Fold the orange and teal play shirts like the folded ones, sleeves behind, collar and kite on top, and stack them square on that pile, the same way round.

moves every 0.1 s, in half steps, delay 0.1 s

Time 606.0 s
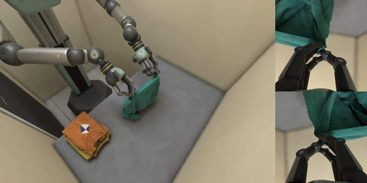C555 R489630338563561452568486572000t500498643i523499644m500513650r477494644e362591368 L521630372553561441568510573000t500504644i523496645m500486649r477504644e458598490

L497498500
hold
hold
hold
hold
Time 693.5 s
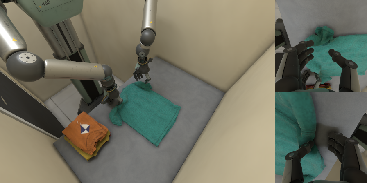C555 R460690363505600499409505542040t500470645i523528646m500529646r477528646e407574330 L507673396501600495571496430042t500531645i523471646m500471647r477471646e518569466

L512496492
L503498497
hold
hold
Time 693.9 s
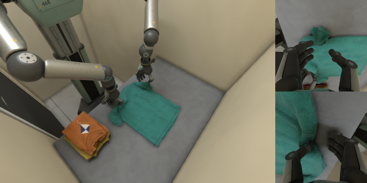C555 R461690363504600499410504543040t500470645i523528646m500528646r477528646e407574331 L510672394501600495572496431042t500531645i523471646m500471647r477471646e517568464

R500490500499502499500
R501480499
R504472499501504499500
R504470499
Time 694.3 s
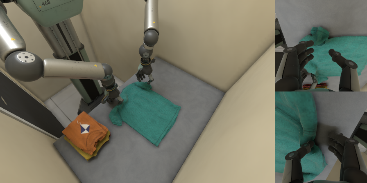C555 R461687363505600498410505543040t500470645i523528646m500528646r477528646e407573330 L510672394501600495572496431042t500531645i523471646m500471647r477471646e517568464

R503472500500504500500
R501476501
R500486500500502500500
hold
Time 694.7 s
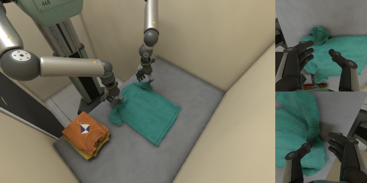C555 R462682363505600499411505546040t500470645i523528646m500528646r477528646e407571329 L510672394501600495572496431042t500531645i523471646m500471647r477471646e517568464

hold
hold
R504498499500502500500t500503500i500497500m500497500r500497500
R513498496t500507500i500494500m500494500r500493500
R516498494500504500500t500510500i500491500m500490500r500490500
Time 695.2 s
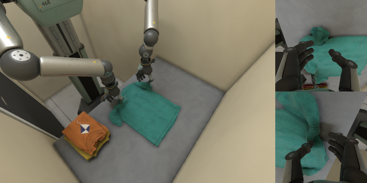C555 R463682363505600499412505547039t500471645i523527646m500528646r477527646e407570329 L510672394501600495572496431042t500531645i523471646m500471647r477471646e517568464

R517498492500506500500t500512500i500489500m500489500r500489500
R517498492t500512500i500489500m500488500r500489500
R517498492500504497500t500502500i500499500m500499500r500499500
R515498492500506497500t500506498i500497499m500497499r500497499
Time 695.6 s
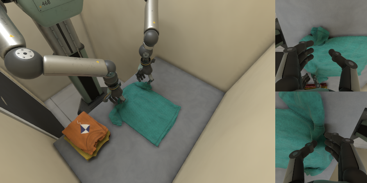C555 R467682361505600499413505549016t500482645i523516646m500516647r477516647e409570330 L510672394501600495572496431042t500531645i523471646m500471647r477471646e517568464

R513498494500506500500t500502500i500498500m500498500r500498500
R512498495500506500500t500504500i500496500m500496500r500496500
R510500496500506500500i500496501
R506502497500506500500t500503499i500499500
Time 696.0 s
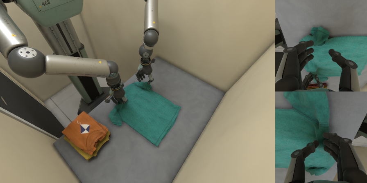C555 R470682359505600499415505553010t500486644i523513646m500513646r477513646e410571332 L510672394501600495572496431042t500531645i523471646m500471647r477471646e517568464

R501506499500504500500t500500501
R499514499500504500500t500502500i500499500m500499500r500499500
R500522500t500506498i500496499m500497499r500497499
R500526500500502500500t500501500i500499500m500500501r500499500
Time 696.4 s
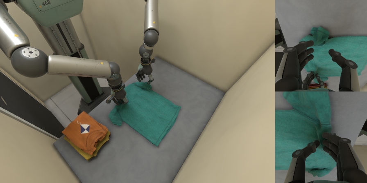C555 R472684359505600499417505556006t500487645i523512646m500511646r477511646e411572333 L510672394501600495572496431042t500531645i523471646m500471647r477471646e517568464

R499524499499504499500t500499500
R500514497t500497501m500501501r500501501
R504506496
R510500491r500501501
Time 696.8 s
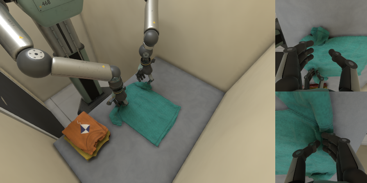C555 R472689359505600498419505558005t500489644i523510646m500511647r477510646e412575335 L510672394501600495572496431042t500531645i523471646m500471647r477471646e517568464

R513498488
R515498484
R516498482r500500499
R518498484
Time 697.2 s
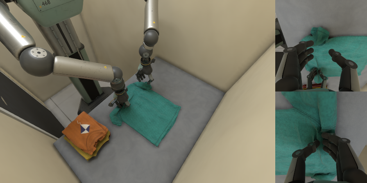C555 R475689356505600498419505558006t500488645i523511646m500511647r477511647e413575337 L510672394501600495572496431042t500531645i523471646m500471647r477471646e517568464

R515498487
R512498486
R511498488
R512498489
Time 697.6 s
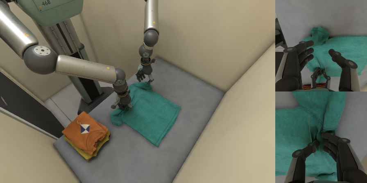C555 R479689353505600498419505558006t500488645i523511646m500511647r477511646e416575339 L510672394501600495572496431042t500531645i523471646m500471647r477471646e517568464

R511498488
R509498489
R509498492m500499499
R509498492
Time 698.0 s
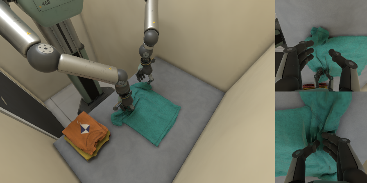C555 R482689350505600498419505558006t500488645i523511646m500511647r477511646e418575341 L510672394501600495572496431042t500531645i523471646m500471647r477471646e517568464

R505498493
R502498496
hold
hold
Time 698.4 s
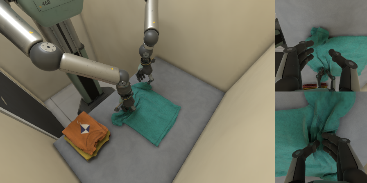C555 R484689349505600498419505558005t500488645i523511646m500511646r477511646e419575343 L510672394501600495572496431042t500531645i523471646m500471647r477471646e517568464

hold
R496488501t500498500i500502500m500502500r500501500
R496478501t500495500i500505500m500505500r500505500
R493472501t500491500i500509500m500509500r500508500
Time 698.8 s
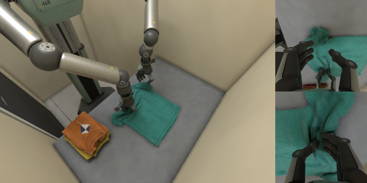C555 R484687349505600498419506558007t500487645i523512646m500511646r477512646e419574343 L510672394501600495572496431042t500531645i523471646m500471647r477471646e517568464

R491470502503500500500t500489500i500511500m500511500r500511500
R490470504t500489500i500511500m500511500r500511500
R487474506
R483476508499500499500
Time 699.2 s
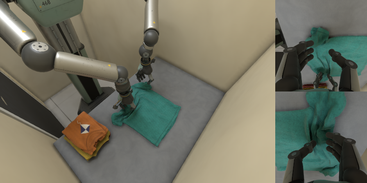C555 R483681350505600499419505558029t500476645i523523646m500523646r477523646e417571338 L510672394501600495572496431042t500531645i523471646m500471647r477471646e517568464

R480480510
R475482514499500499500
R472484517499500499500e488490484
R471486516499500499500e488488484
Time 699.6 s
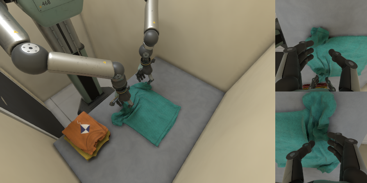C555 R479677352506600498419506558035t500473645i523526646m500526646r477526646e414568334 L510672394501600495572496431042t500531645i523471646m500471647r477471646e517568464

R471490516499500499500
R471494516497500500500
R474496516
R484496509499500499500
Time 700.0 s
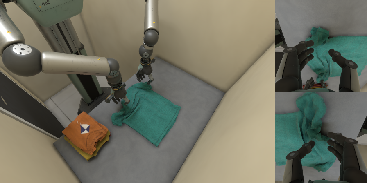C555 R473676355507600496419508558035t500473645i523526646m500526646r477526646e410567330 L510672394501600495572496431042t500531645i523471646m500471647r477471646e517568464

hold
hold
hold
R498500507501496501500t500502500i500497500m500497500r500497500
R497500511501490501500t500503499i500499500m500499500r500499500
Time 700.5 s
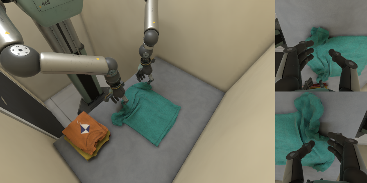C555 R472676356508600496419509558035t500473645i523526646m500526646r477526646e409567329 L510672394501600495572496431042t500531645i523471646m500471647r477471646e517568464

R496502514500484500500t500501500
R498502515500482500500t500501500
R499504517500482503500t500505499i500498500m500497500r500498500
R499506517500482503500t500500501i500499500m500499500r500499500
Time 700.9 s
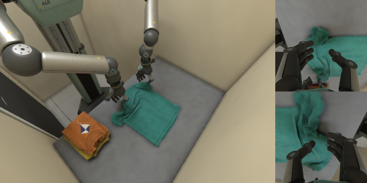C555 R472676359507600497413508549032t500474644i523524646m500524646r477525646e411567330 L510672394501600495572496431042t500531645i523471646m500471647r477471646e517568464

R496510517501480501500t500502500
R496512517501480501500t500506499i500497500m500497500r500497500
R496512517500480503500t500499500i500499500m500500501r500499500
R498514515500480503500
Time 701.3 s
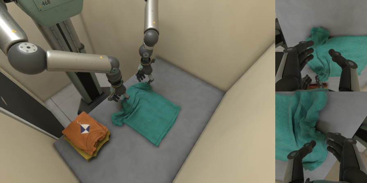C555 R472679363506600499407506536028t500477644i523523646m500523646r477523646e413567333 L510672394501600495572496431042t500531645i523471646m500471647r477471646e517568464

R498520515501482501500m500501500
R496528514501484501500
R497532511501484501500
R495532510500486500500
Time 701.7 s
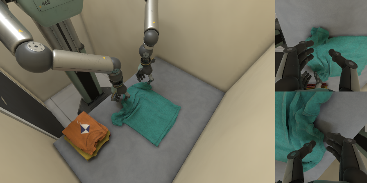C555 R472683366504600500403504523029t500476645i523522646m500523647r477522646e415569336 L510672394501600495572496431042t500531645i523471646m500471647r477471646e517568464

R495520507
R497504503500498500500
hold
hold
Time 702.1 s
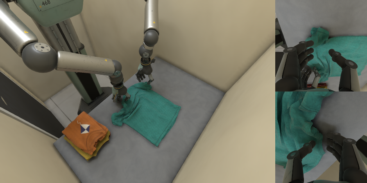C555 R472688367503600500401503517029t500475645i523522646m500523647r477522646e416572339 L510672394501600495572496431042t500531645i523471646m500471647r477471646e517568464

hold
R497500500
R497502500
R497502500
R497502500
